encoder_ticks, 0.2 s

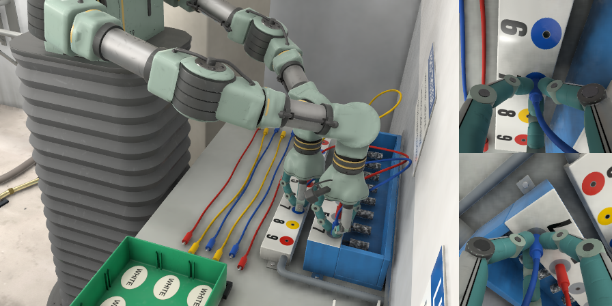R joints 80 18 -96 46 -118 92 66, 648 -205 101, -1 0 -100, -42 91 0, 7, tips 0 -10 145, 9 8 144, -13 0 144. L joints 73 -9 -95 47 -128 92 71, 552 -87 55, 0 0 -100, 76 65 0, 7, tips 0 12 145, 10 -5 145, -11 -5 145. Torso joints 462. Base. Camera 675 -996 730, -27 81 -52, 94 33 4
2963,2258,950,2573,709,3094,2799,7,0,-10,145,9,8,144,-13,0,144,2880,1942,966,2582,587,3094,2859,7,0,12,145,10,-5,145,-11,-5,145,462,0,0,2048

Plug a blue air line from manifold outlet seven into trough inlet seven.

2964,2260,951,2581,708,3093,2805,3,0,2,138,-8,-4,133,7,-5,133,2879,1945,965,2587,585,3092,2862,13,0,-8,133,-15,9,127,14,8,127,463,0,0,2048
